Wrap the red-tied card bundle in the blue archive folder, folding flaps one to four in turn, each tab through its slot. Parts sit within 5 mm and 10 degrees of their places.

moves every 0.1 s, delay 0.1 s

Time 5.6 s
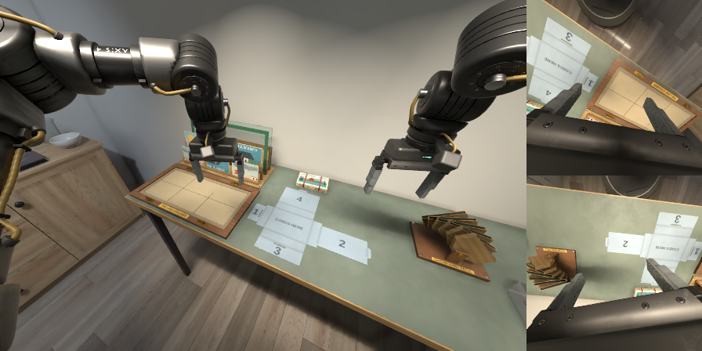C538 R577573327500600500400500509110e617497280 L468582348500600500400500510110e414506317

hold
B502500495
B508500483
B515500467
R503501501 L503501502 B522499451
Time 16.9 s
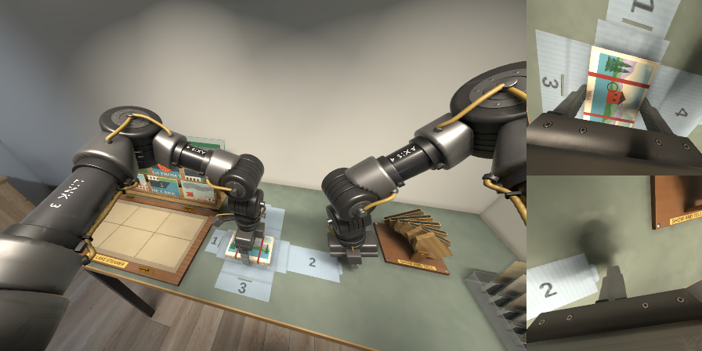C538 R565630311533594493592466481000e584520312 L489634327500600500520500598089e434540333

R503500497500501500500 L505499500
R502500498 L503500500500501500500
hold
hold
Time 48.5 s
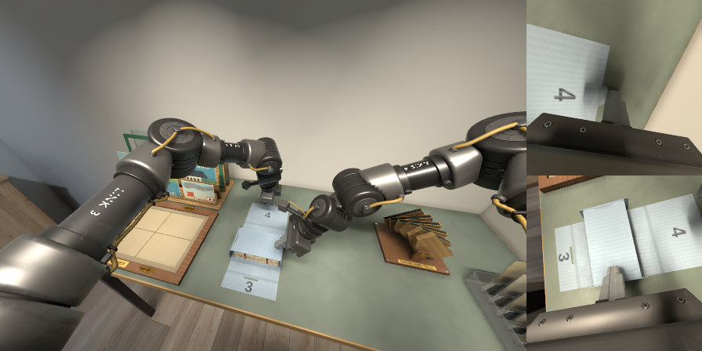C538 R509627325447584511520499598000e599536313 L506636381507594533520466592000e451546333

hold
hold
R500506500 L501502496
R500507500 L502501493500501500500
R500508500 L502501493
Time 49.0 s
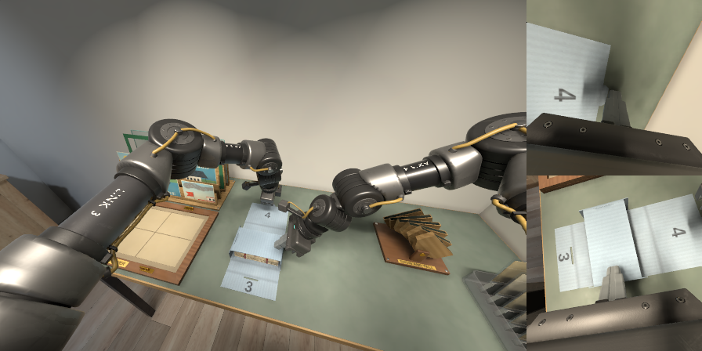C538 R509627325447584512521499598000e599536313 L506636381507594533520466592000e451546333

R500509500 L502501495
R500509500499500499500 L502500496
R500509501 L502499496
L501498496
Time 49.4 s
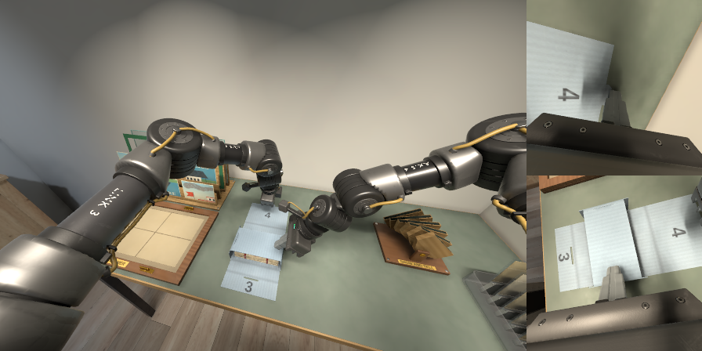C538 R509627325447584511520500598000e599536313 L506636380507594534520465591000e451546333

L501498496
L501499495497501500500
L501499496496500500500
L502501500492500501500
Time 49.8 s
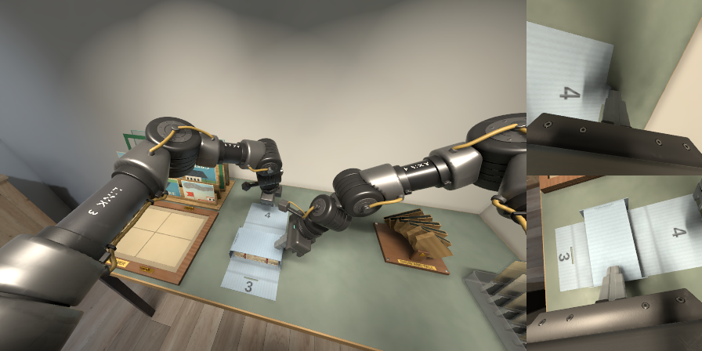C538 R509627325447584511520500598000e599536313 L506635380507594534520466592000e451545333

L503503504489501502500
L503506505487501503500
L502507502488500503500
L500504499490500502500
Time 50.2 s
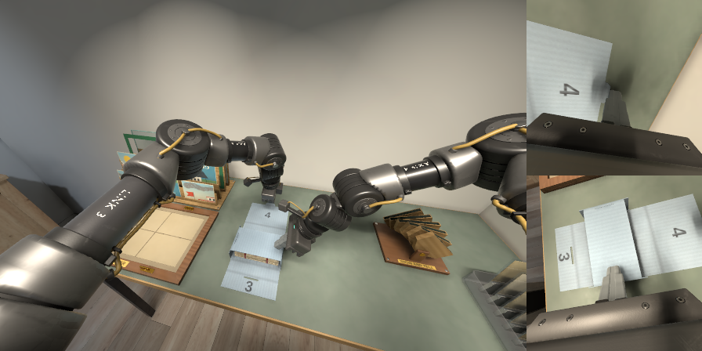C538 R509627325447584511520500598000e599536313 L507635381504597522521478595000e457547332

L499501496493500501500
L499499496496500501500
L498499495497500501500
L498499495497500501500
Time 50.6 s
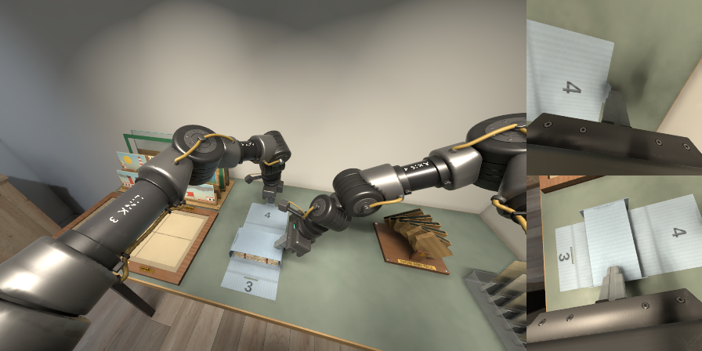C538 R509627325447584511520500598000e599536313 L507636380503599512521488597000e463549330

L498500494497500501500
L498501494497500501500
L498502494497500501500
L498503495497500500500
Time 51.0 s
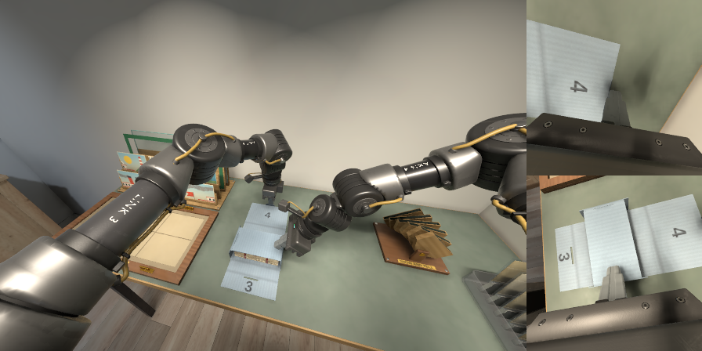C538 R509627325447584511520500598000e599536313 L506635377502600509521491597000e463548330

L498504496497500500500
R500509500 L499505498497500501500
L499505499497501501516
L499502500496501501500
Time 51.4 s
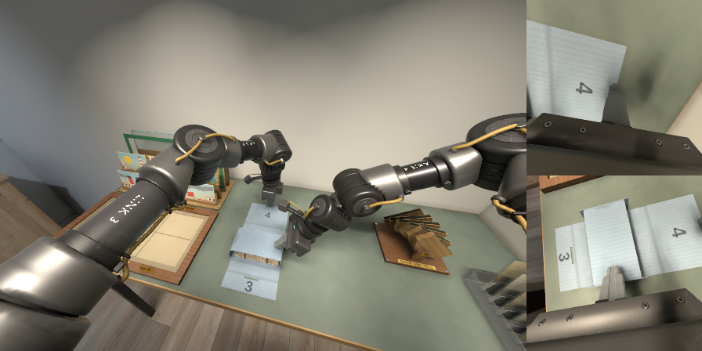C538 R509627325447584511520500598000e599536313 L506636376501600505521495598000e464549330

L499499500496500501529
L500499500
hold
L500500501
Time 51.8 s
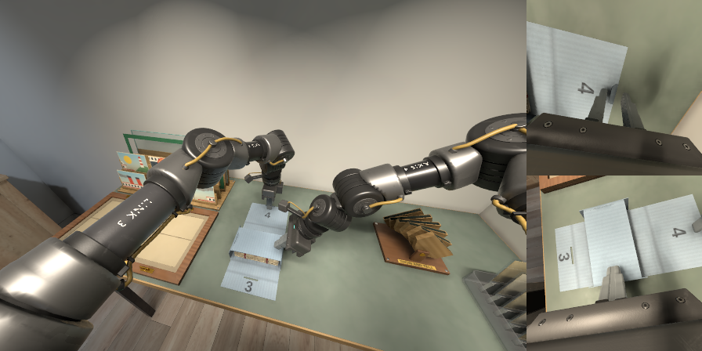C538 R509627325447584511520500598000e599536313 L506636375500600500522500598029e468550329

hold
L500501501
L500503501499500500471
hold
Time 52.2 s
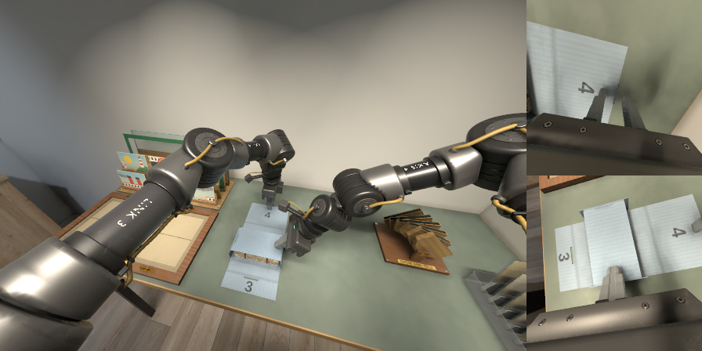C538 R509627325447584511520499598000e599536313 L506635375500600500522500598029e468550329

L500503501
L500503501
hold
L500504500
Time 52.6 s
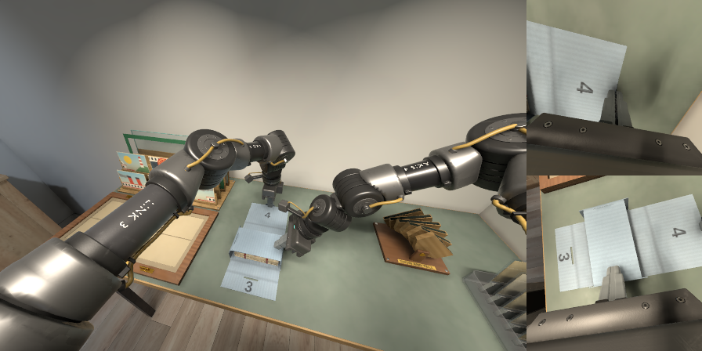C538 R509627325447584511520500598000e599536313 L506636375500600500522500598000e469550328

hold
hold
R495500493498500499500
R489491484497499499500
